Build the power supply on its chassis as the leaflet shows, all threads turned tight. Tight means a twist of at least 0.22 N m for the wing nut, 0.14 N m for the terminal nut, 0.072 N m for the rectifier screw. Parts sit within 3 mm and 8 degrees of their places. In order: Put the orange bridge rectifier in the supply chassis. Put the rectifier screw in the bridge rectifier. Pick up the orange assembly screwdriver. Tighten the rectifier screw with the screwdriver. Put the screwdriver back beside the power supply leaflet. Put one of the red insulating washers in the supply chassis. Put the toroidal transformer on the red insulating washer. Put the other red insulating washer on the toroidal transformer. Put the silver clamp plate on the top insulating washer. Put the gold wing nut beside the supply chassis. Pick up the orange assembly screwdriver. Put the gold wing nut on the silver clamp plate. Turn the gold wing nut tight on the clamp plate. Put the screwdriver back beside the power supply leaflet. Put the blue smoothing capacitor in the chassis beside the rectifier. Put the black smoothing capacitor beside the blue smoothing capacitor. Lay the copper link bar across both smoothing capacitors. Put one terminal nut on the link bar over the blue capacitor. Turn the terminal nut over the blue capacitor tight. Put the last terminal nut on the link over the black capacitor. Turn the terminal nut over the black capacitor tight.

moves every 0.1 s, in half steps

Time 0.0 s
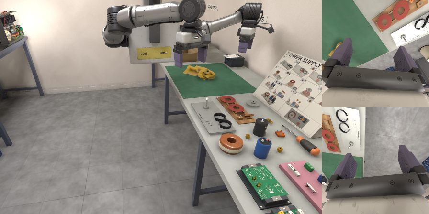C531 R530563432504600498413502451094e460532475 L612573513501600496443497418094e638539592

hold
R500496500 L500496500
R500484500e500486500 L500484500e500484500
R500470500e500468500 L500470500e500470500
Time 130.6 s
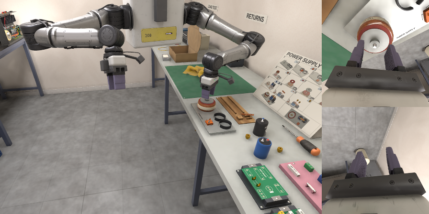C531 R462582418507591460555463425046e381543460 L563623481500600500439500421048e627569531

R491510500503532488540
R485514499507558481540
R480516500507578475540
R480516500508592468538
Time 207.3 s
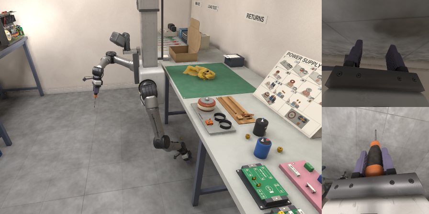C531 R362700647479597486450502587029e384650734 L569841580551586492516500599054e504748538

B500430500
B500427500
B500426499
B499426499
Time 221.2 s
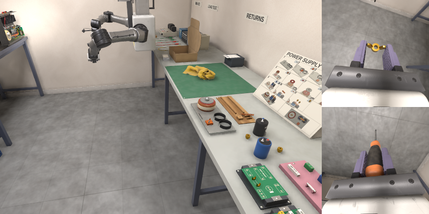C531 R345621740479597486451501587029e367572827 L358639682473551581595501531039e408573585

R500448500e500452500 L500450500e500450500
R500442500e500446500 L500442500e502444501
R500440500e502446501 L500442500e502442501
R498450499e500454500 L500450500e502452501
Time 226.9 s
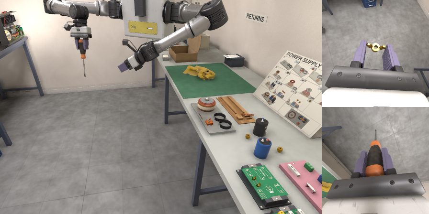C531 R398576525499597475400501508029e339527592 L454593503417551523527501596039e563528490

B518513572
B521512577
B523512581
B524512584
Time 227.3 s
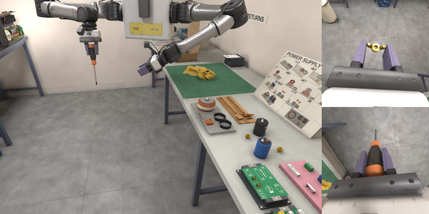C531 R421576499505597475401501486029e348527552 L480593489414551505506501600039e589528500

B526510586
B527509587
B527507587
B527505587
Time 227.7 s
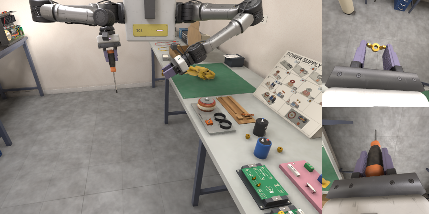C531 R451576475511597477407501462029e367527508 L510593480416551483481501598039e613528518

B527503584
B526502581
B524501578
B522499573
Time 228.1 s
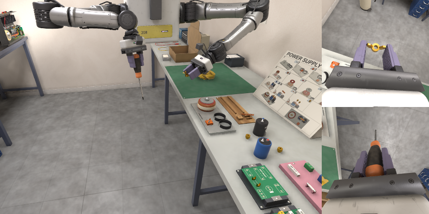C531 R481576459516597481419501442029e392527472 L537593478422551464459501591039e629528539

B520498567
B518497561
B515497554
B513497547
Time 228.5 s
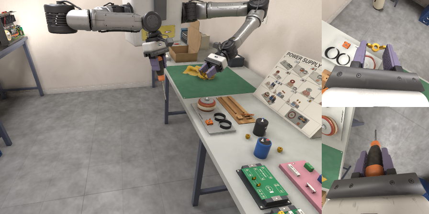C531 R504576452519597484431501428029e414527449 L556593481430551451443501582039e635528557

B510497538
B508497530
B505498521
B503499512
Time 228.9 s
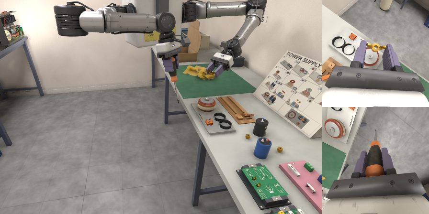C531 R515576450520597485437501422029e426527439 L565593484434551444436501577039e636528566

hold
hold
hold
hold
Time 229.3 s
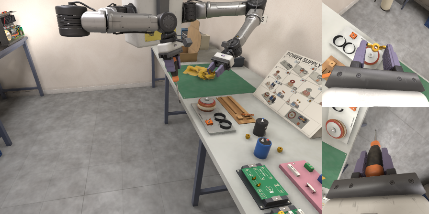C531 R516576450521597486438501422029e427527438 L566593484435551444435501576039e637528567

hold
L499520497
L495544496
L493566492501500498500
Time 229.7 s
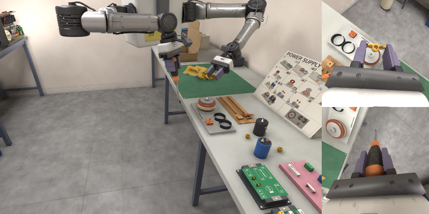C531 R516576450520597486438501422029e427527438 L565599483435551444435501576039e637531566

L493578492
L494584490501500498500
L494584493503500499500
L495570496
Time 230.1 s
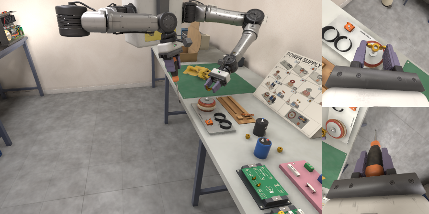C531 R516576450520597486438501422029e427527438 L564616482435553445435500576039e635545562

L499554497
L500536500
L500524500
L500514500
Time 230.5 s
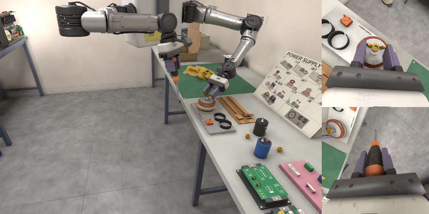C531 R516576450521597486438501422029e427527438 L564623481435553445435500576039e634553562

hold
hold
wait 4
L500502500
L500504500
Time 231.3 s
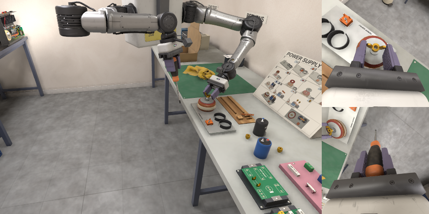C531 R516576450521597486438501422029e427527438 L564623481435553445435500576039e634553562

L500506500
L500506500
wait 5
L501500498500500500510
L501500498500500500509
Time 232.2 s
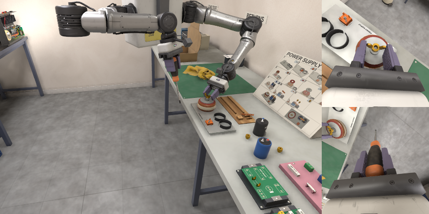C531 R516576450521597486438501422029e427527438 L564624481435553445435500576039e634554562

hold
hold
hold
hold
hold
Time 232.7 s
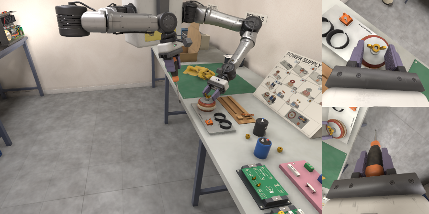C531 R516576450521597486438501422029e427527438 L564624481435553445435500576048e633554562

hold
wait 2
Le500512509
hold
Le500518513
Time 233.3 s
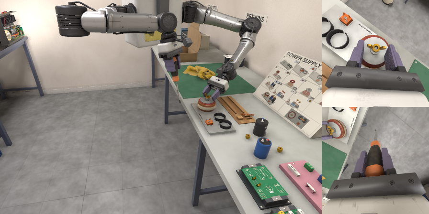C531 R516576450521597486438501422029e427527438 L564624481435553445435500576048e634556563

hold
L499500502e500516513
Le499524517
Le499528522
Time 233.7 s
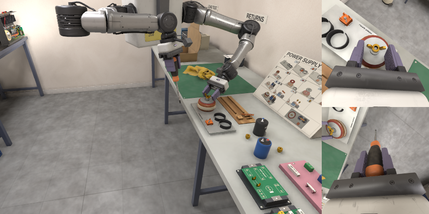C531 R516576450521597486438501422029e427527438 L564624481435553445435500576048e634560566

Le497530521
Le496534522
Le494538526
Le491544529
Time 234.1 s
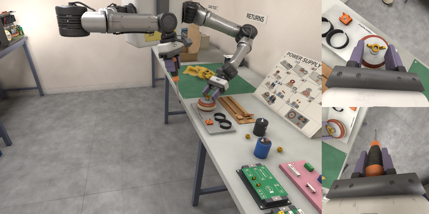C531 R516576450521597486438501422029e427527438 L564624481435553445435500576048e633566570

Le488548530
Le486550529
L498500499507500490500e493520506
L496498498519500478500
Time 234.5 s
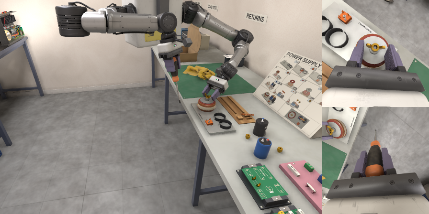C531 R516576450520597486438501422029e427527438 L563624482438558447435500576048e631574575

L496496494530500465500
L498500495538500456500
L499500497543500452500
L501500498544498450500
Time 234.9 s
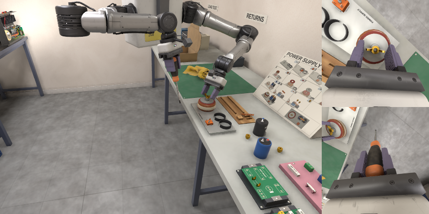C531 R516576450520597486438501422029e427527438 L563624481460585466435500576048e630566561

L502498501544498450500
L502496501544500450500
L500494500539500454500
L498494499534500461500e459462419
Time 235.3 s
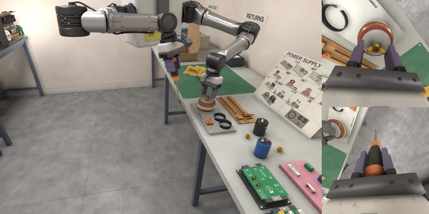C531 R516576450520597486438501422029e427527438 L563623481492599493435500576048e623558543

L497494501523500475500
L500496500510500489500
hold
hold
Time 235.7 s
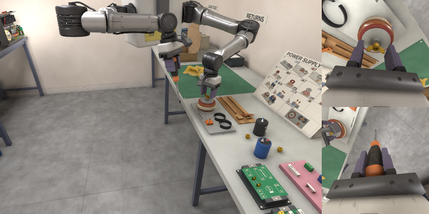C531 R516576450521597486438501422029e427527438 L563623481500600500435500576048e620554536

hold
L500502500500458500500
L499502502502414501500
L499502502500390500500
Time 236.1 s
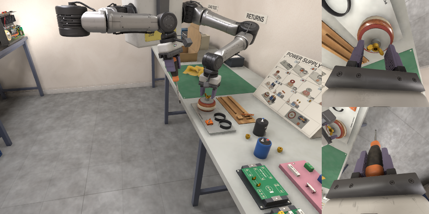C531 R516576450521597486438501422029e427527438 L563623481500600500411500546048e620556536

L500500500500390500500
L500500500500390500500
L498500499500390500500e499516506
L498500499500388500500
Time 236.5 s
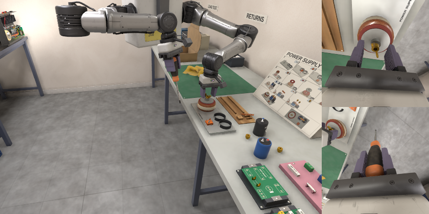C531 R516576450521597486438501422029e427527438 L563623481500600500405500470048e619561538

L500500500500396500500
L500502500500434500500
L500500500500474500500
hold
